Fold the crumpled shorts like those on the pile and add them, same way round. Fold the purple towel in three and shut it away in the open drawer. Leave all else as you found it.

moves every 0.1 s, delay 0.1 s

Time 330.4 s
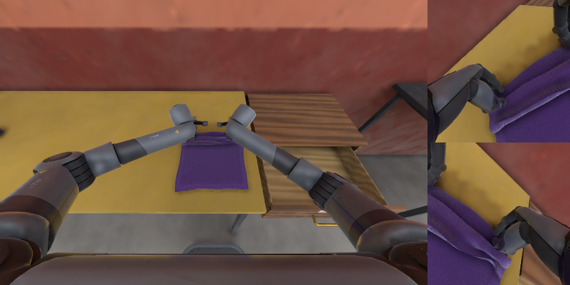C553 R522653379500600492500508600008t517536622i525560624m506561625r486560621e576603285 L473653378500600491500491400013t517468624i525439624m506438624r486438621e410589293 E500553

R500502500r500501500 L500502500
R500503500 L500502499
R500503500 L500502499
R500503499t500498500i500504500m500503500r500502500 L500502499t500503500i500497500m500498500r500498500
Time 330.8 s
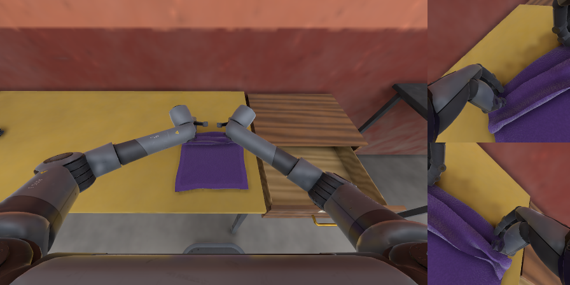C553 R522654379500600492500508600012t517532623i525561624m506561624r486562621e575604285 L473654378500600491500491400013t517468624i525439624m506438624r486438621e410590293 E500553

R500502498i500505500 L500502499
R500502497t500495500i501507501m500506501r500504500 L500502498t500506500i500496500m500496500r500496500
R500502497500500500500t500495500i501507501m500506501 L500502498t500506500
R500502497t500493500i501509501m500508501r500504500 L500502498501500500500t500508500i500496500m500494500r500496500
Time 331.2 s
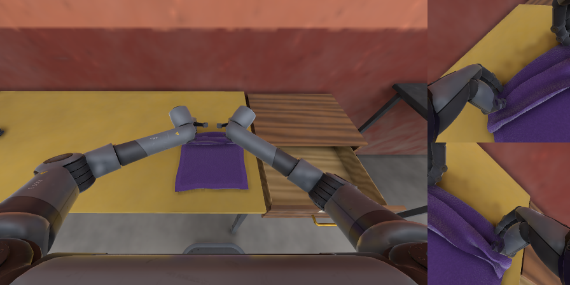C553 R522654378500600492500508600018t517529623i525564624m506565624r486565621e576604284 L473655378500600491500491400018t517470623i525436624m506436624r486435621e410590293 E500553

R500503498500500500500i501508501 L500502497t500507500
R500503498501500500500t500495501i501509501m500507501r500504500 L500502497t500508500i500495500m500495500r500496500
R500503497t500498501i501508501m500506501 L500502498501500500500t500507500
R501503497t500497500i501510500m500507500r500504500 L500502498t500508500i500496500m500497500r500496500
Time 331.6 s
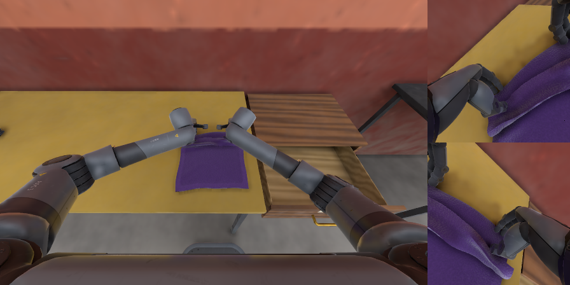C553 R522654377500600494500506600031t517523624i526570625m506571625r485569621e576604283 L473655377500600492500492400031t517478623i526431624m506430624r485430621e410590292 E500553

R501503498m500506500 L500501498
R500503498500500500500t500495499i501509500m500507500r500504500 L499502498t500507500i500496500m500496500r500496500
R500503498t500495500 L500502498501499500500t500505501
R500503497500500500500t500493500i501508500m500506500r500504500 L500502498t499506501i500496501m500496501r500496500
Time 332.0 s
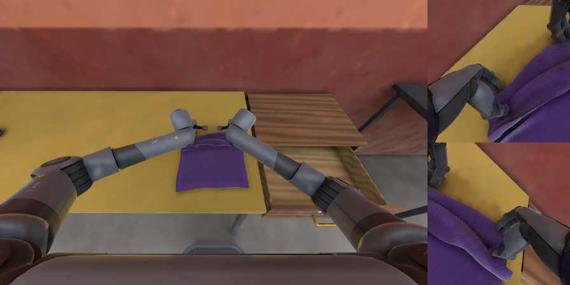C553 R522654376500600495499505600040t517520623i526577624m506577624r485574621e577605282 L473655376500600493500493400041t517484623i526427624m506426624r485426621e409591291 E500553

R500503497r500504500 L500502498m500497500
R500503498500500500500i501508500m500505500r500505500 L500502497t499506500i500496500m500496500r500496500
R501503498m500503501r500504500 L500503497501501500500
R501503497t500497500i501507501m500504501r500504500 L500503497t499506500i500496500m500496500r500496500
